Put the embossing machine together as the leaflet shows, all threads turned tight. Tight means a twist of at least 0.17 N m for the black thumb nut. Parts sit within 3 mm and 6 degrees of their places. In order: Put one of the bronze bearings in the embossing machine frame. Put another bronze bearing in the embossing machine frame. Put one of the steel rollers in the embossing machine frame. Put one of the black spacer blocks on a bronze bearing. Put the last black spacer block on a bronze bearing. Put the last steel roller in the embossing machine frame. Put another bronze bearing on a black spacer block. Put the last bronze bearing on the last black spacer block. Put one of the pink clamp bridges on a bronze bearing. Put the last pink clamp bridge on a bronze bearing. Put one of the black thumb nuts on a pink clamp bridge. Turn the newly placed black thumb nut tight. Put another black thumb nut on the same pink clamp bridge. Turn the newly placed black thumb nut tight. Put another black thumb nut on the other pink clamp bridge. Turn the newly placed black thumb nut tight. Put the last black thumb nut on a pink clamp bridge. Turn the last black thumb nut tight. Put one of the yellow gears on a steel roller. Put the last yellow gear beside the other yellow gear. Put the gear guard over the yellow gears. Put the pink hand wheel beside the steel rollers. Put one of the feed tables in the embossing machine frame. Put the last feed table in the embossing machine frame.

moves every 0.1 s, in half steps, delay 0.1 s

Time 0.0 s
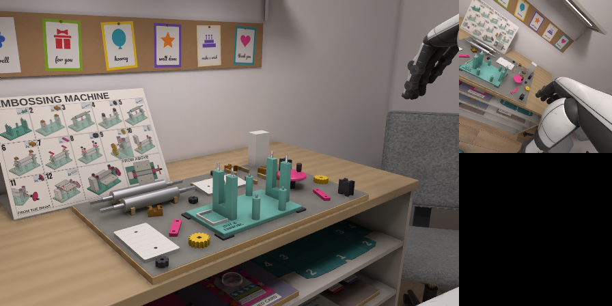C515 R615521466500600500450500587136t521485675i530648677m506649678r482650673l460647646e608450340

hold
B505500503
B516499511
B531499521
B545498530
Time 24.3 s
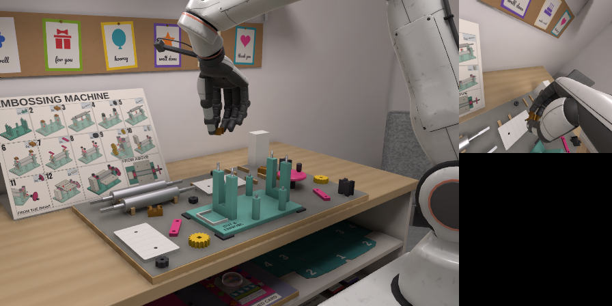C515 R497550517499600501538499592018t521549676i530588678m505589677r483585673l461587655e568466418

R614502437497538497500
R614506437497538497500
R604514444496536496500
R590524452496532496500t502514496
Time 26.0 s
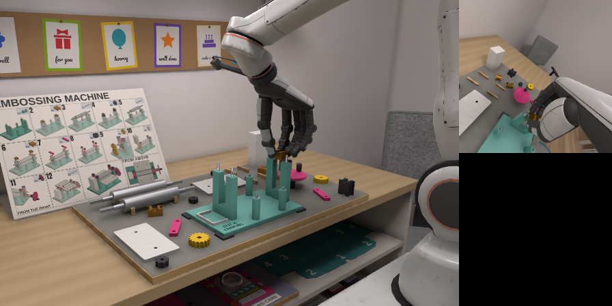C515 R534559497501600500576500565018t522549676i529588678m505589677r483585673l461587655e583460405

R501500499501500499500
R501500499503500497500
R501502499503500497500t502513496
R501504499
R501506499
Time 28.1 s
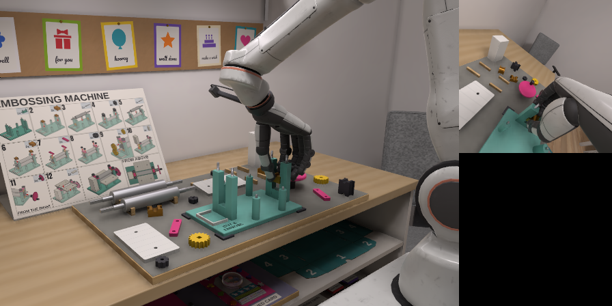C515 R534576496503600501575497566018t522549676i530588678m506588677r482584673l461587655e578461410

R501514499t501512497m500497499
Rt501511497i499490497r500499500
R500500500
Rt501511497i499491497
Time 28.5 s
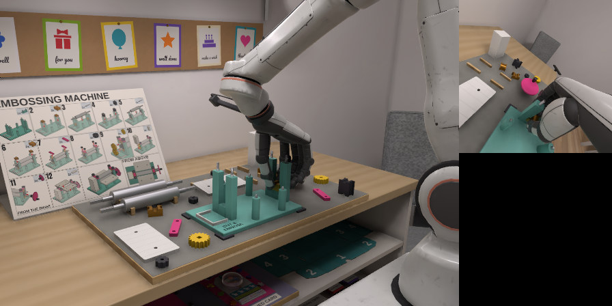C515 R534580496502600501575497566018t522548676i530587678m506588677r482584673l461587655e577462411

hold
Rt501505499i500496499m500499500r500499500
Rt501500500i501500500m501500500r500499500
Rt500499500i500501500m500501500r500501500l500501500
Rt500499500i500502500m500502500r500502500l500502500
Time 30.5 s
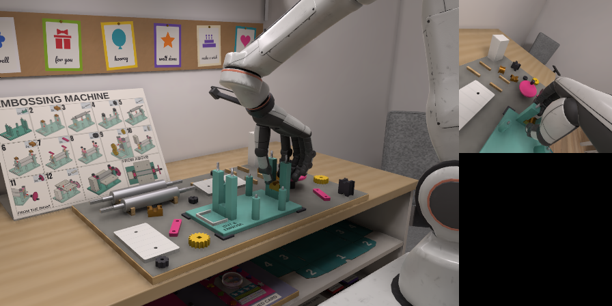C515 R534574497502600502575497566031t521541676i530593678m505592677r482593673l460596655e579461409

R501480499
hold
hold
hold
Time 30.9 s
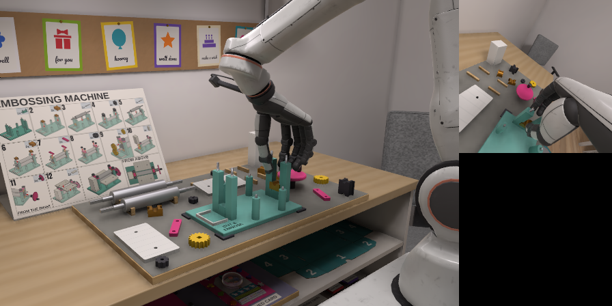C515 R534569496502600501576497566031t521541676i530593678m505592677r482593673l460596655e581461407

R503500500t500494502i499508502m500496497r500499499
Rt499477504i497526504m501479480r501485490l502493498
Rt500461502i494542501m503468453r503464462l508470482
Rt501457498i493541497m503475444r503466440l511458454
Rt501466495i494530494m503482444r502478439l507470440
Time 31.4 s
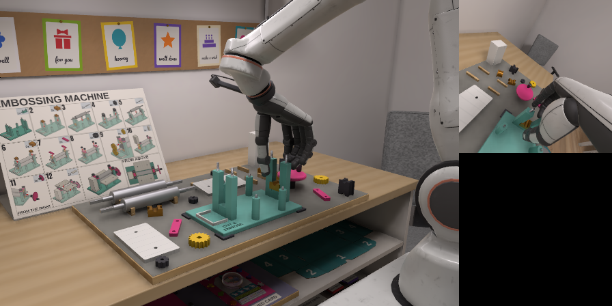C515 R535569497503600502575497566059t520519680i527619682m506580662r483579662l464584651e580461408

Rt500480496i497515496m501492470r502488456l501491455
Rt500491498m500498491r501497479l499503479
Rm500500496r501500496l501500495
R501498501t500507502i500498501r500501494l500500494
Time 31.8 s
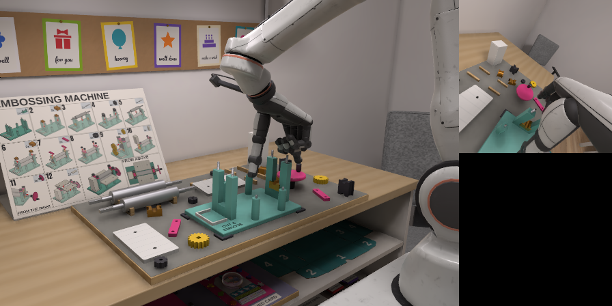C515 R534569496502600501575498566099t521484675i521648676m508561610r486556600l470556590e581461407

R503480500501504501500t500512502i500492502
R501462499504508504500t500512501i500489502m500501499
R503454497507512504500t500511500i500489501
R504454499508514506500t500508499i500494498
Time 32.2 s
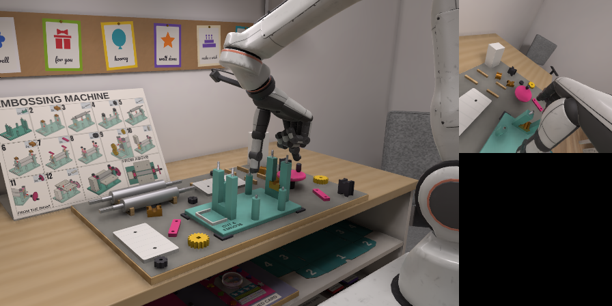C515 R534565497501600503577497563082t521496677i522637680m509562606r486557594l469556585e582460406

R503456506510516507500t500510500i500497498
R501462513508516506500t500511500i500495499
R499470525508516506500t500512500i500491500
R498478535508516506500t500510500i500489500
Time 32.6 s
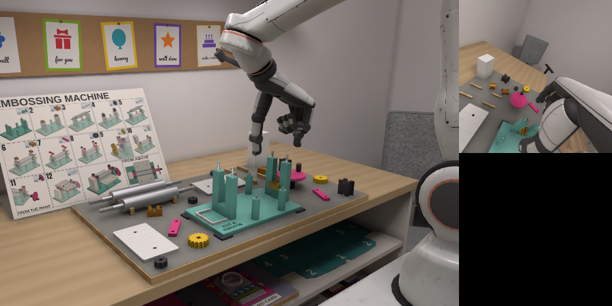C515 R534555498497599510584497554067t521507677i522630678m508562605r486557594l469556585e584460404

R498484541510516504500t500509500i500490500
R498490541510516504500t500509500i500489500
R499492540511516506500t500509500i500489500
R498494541511516506500t500509500i500489500
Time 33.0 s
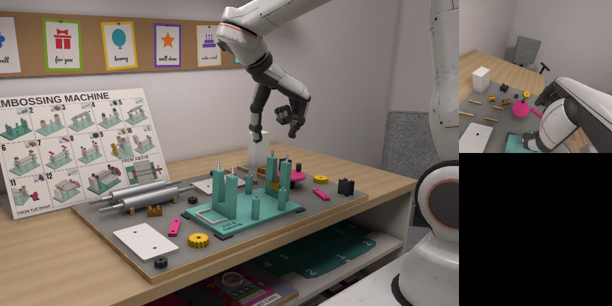C515 R533551507495598517591498542048t521520677i522616678m508562605r486557594l469556585e580461408

R498496541513516505500t500509500i500488500
R498496541513516505500t500509500i500487500
R498498541511514503500t500510500i500487500
R498498541511514503500t500511500i500494500
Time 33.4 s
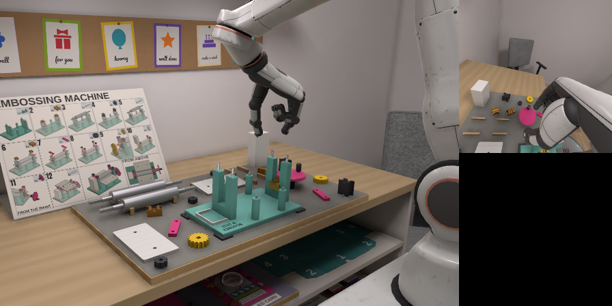C515 R532550517494596527595498530030t521531677i522602678m509562605r486557594l469556585e576463414

R498500541511516503500t500504500i500493500
R498500541511516503500t500504500
R496500542513516502500t500502499i500496499r500500499
R496502540513516502500t500508498i500492498m500500498r500501497l501500498
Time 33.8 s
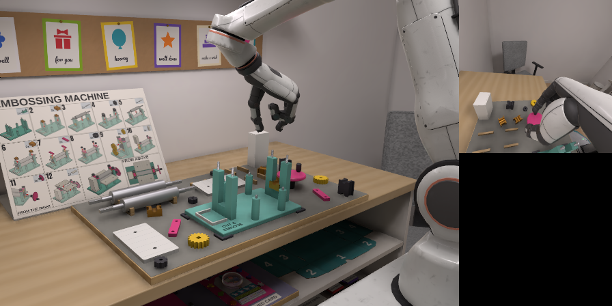C515 R531551527495594535598498518017t522539677i522592679m509562605r486557594l469556585e571466421

R496504540513516502500t499502500i499500500m500500501r500501500l501500500
R496506540513514502500m500500501r500500501
R496508540513514502500t500498501m500500501
R496512540513516502500
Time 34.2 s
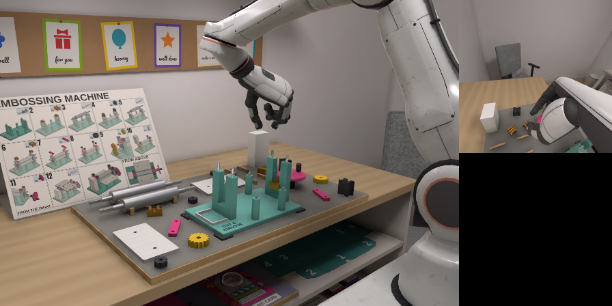C515 R530552537499590543600498506012t521543676i522590678m509562606r486557594l470556584e565470428

R495516538513516502500i500500499
R496520537513516502500m499500500
R497524531511516500500
R497530528513514499500i500501501
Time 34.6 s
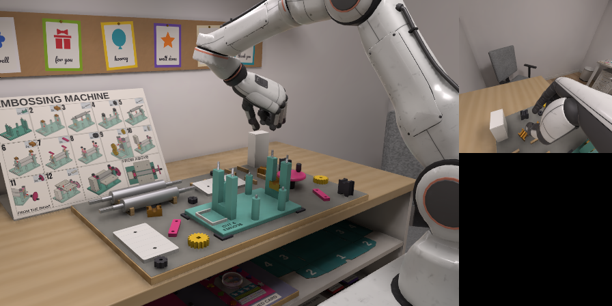C515 R529555546505586551600499493012t521542677i522590678m509562606r486557594l470556585e559476436

R497536520513514499500
R498540513513516499500i501501500
R498542507513516499500m499500500
R499546501511516497500
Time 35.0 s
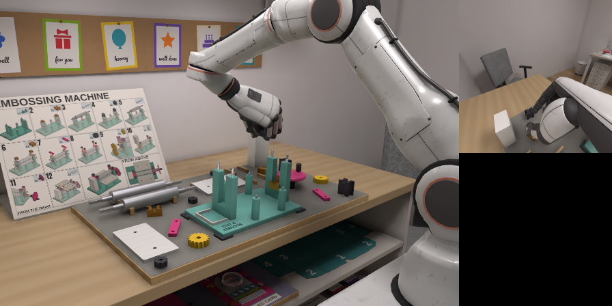C515 R529563551512581558598499481013t521542677i523591678m508562606r486557594l470556585e553484442

R499544499511514497500
R497544497511514497500m499500500
R499546496511516497500i500501501
R500544497510514499500i501501501m498500500
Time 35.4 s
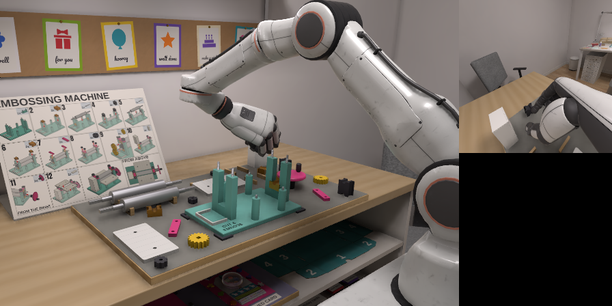C515 R528573552521575563595499469012t521542677i524590678m507562606r486557594l470556585e548491447

R500544500507512499500
R501538499504508499500i501500500
R501524499
Rm499499499
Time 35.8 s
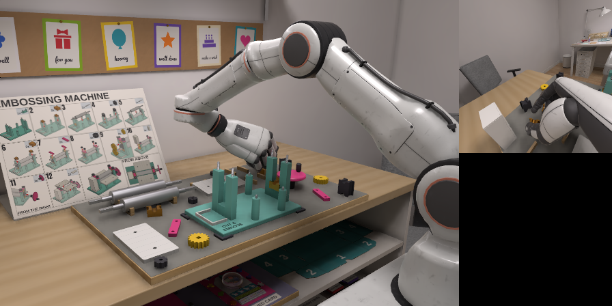C515 R529583552528571564592499460013t521542677i525590678m506562606r486557594l470556585e543499451

R501498499500500500500
Ri500501500m498499500
Rm498500500
R501494499i501501500
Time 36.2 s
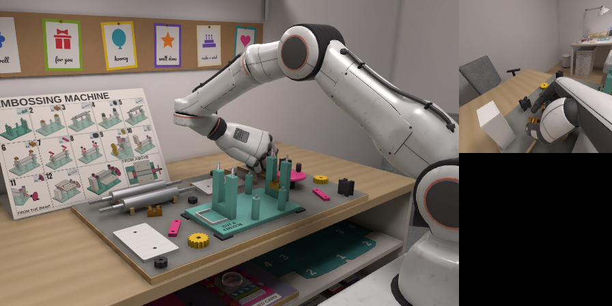C515 R529583552529571565592499460012t521542677i526590678m505562606r486557594l470556585e543500451

R501472501499502501500
R501446507497502503500i501501500m498500500
R504420513493506504500
R505406509489510505500i501502500m498500500
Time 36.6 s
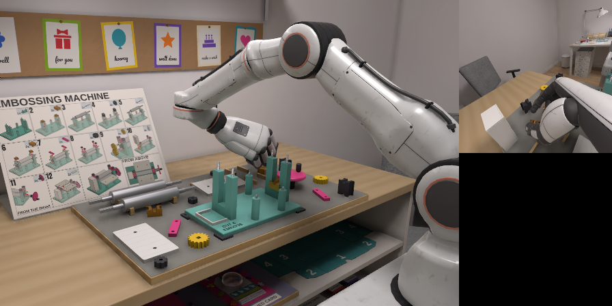C515 R528578552528572564591500460012t521542677i527589678m504562606r486557594l470556585e544498450

R498414474486510508500i501502500m498500499
R487430435486510508500m497500499
R481452405487512507500
R480474392487512507500i500501500
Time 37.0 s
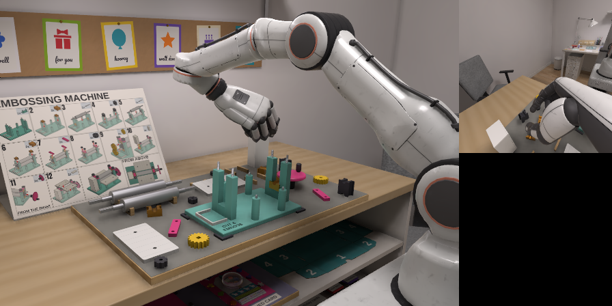C515 R527560546528579554588500453012t521542677i530590678m502562606r486557594l470556585e547494448

R478490388484512507500
R478498385484512507500m499500500
R480504386486512508500
R481510385484512510500
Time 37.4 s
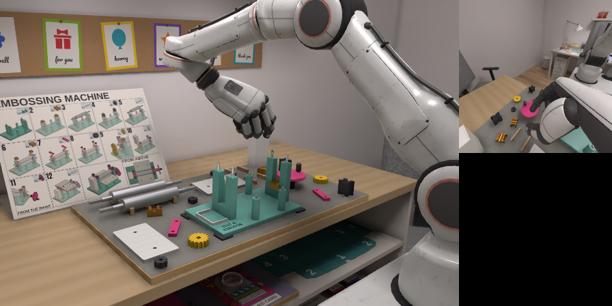C515 R522556522527586544585500447012t521542677i531590678m501562606r486557594l470556585e549484439

R484530396484514510500
R488552418484514510500
R495574460484512510500
R503582500489508508500
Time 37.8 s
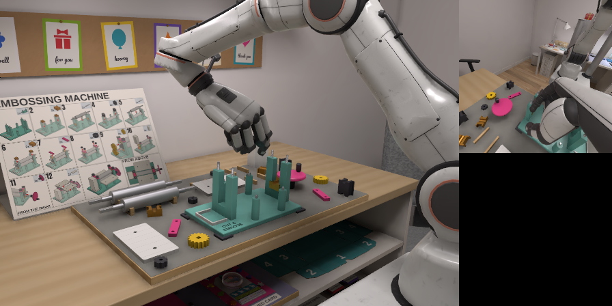C515 R518563500524591533579501439012t521542677i531590678m501562606r486557594l470556585e550479432

R507576510491504505500
R506554503r499500500
R504528499
R501508499
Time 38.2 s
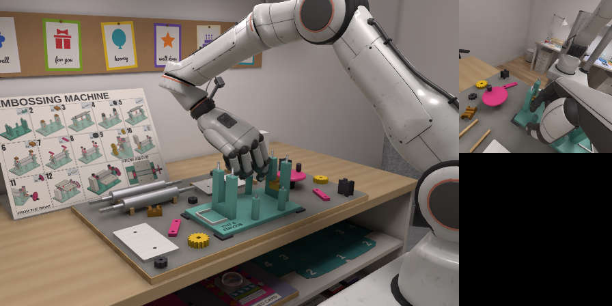C515 R518579500523594527577500436012t521542677i531590678m501562606r485557594l470556585e548483436

hold
hold
hold
R502500496
R502500493
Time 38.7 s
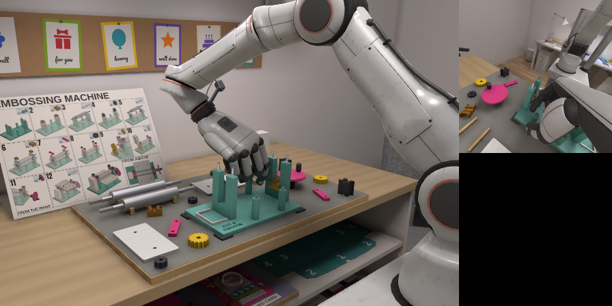C515 R518580500522594527577500436012t521542677i531590678m501562606r485557594l470556585e548484437

R502498490
R503498489
R503498492
R504498496
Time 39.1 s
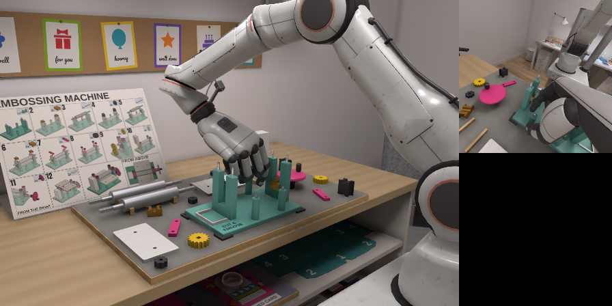C515 R518580498522594527577500436012t521542677i531590678m501562606r485557594l470556585e548483436

hold
R506500497
hold
R506498497
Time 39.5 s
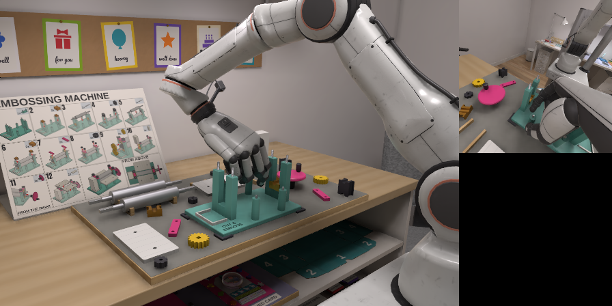C515 R518580498522594527577500436013t521541677i531590678m501562606r485557594l470556585e548482435

hold
hold
R506500497t500503499
hold
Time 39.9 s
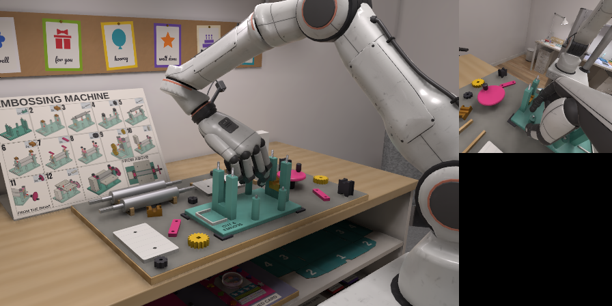C515 R518580497522594527577500436015t521540677i531590678m501562606r485557594l470556585e549482435

Rt500504499
R506498497t500506499
hold
hold
Rt501508498
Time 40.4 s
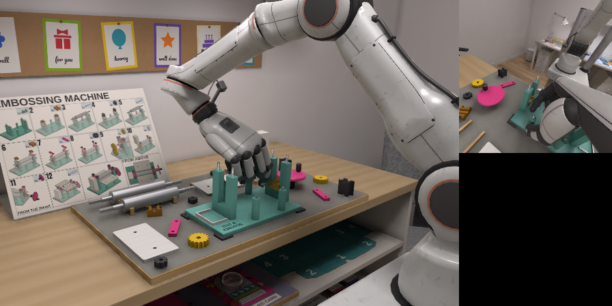C515 R519580497522594527577500437016t521539677i531590678m501562606r485557594l470556585e549482435

Rt501509498
hold
Rt501510498
hold
Rt501511498
hold
Rt501512498
hold
Rt501513497
hold
R507500496t502513497
R509502497t502513497
R509504497t502514497
R509506497
R507506499
R507508499t502515496
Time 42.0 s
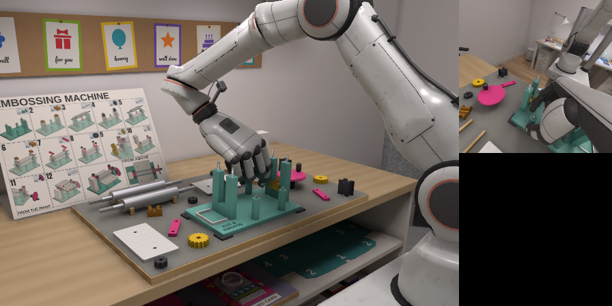C515 R519580497521594527577501437014t521540677i531590678m501562606r485557594l470556585e549482435

R507508499499502499500
R507508499
R506506500
R506506500
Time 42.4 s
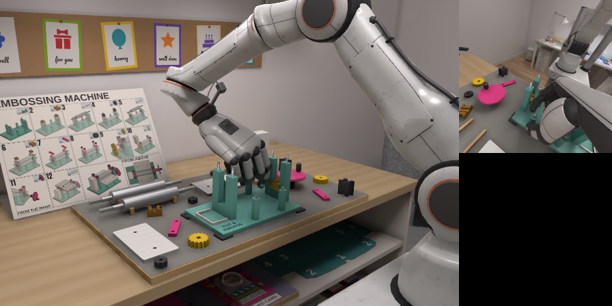C515 R518581498521594527577501436012t521543676i531590678m501562606r485557594l470556585e549482435

R503504500
R503502500t502511498
hold
Rt501509498
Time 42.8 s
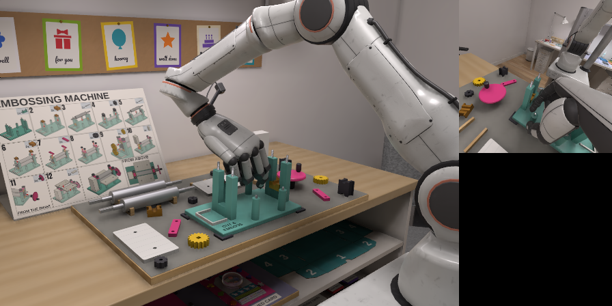C515 R518581498522594527577500436009t522546676i531590678m501562606r485557594l470556585e548483436

Rt501508498
Rt501507499
R503498500500500500500t501506499
hold
Rt501505499
Rt501504499
R503498500t501503499
Rt501502499
hold
